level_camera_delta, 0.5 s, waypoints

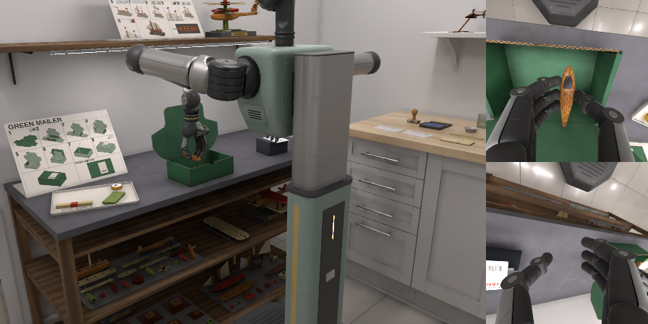R 140 487 1869, -37 93 -9, -41 -25 -88, 46, tips 0 -33 145, 23 31 147, 0 31 147, -23 31 147. L -211 519 1700, 0 100 0, -72 0 -69, 19, tips 0 19 145, 23 -17 146, 0 -18 146, -23 -17 146. Base. Camera 1423, 0 31 95, 100 1 0

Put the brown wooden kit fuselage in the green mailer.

R499499501500500500501t500500500i500500500m500500500r500500500 L496562500499500500485t500490496i500505498m500505499r500505499 B500500500
